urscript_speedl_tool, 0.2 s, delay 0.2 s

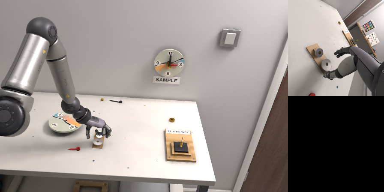R -147 780 890, 0 100 0, 97 0 23, 63, tips 13 2 104, 20 77 106, 5 77 105, -8 34 55. Base. Camera 830, 3 54 84, 100 -6 0

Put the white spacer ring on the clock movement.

speedl(in_tool([0.000, 0.000, 0.058, 0.00, 0.00, 0.00]), a=5)
rq_move(97)
set_thumb([0.000, 0.015, 0.000])
set_index([0.000, -0.008, 0.000])
set_middle([0.000, -0.006, 0.000])
set_ring([0.000, 0.000, 0.000])
set_base([0.000, 0.000, 0.00])
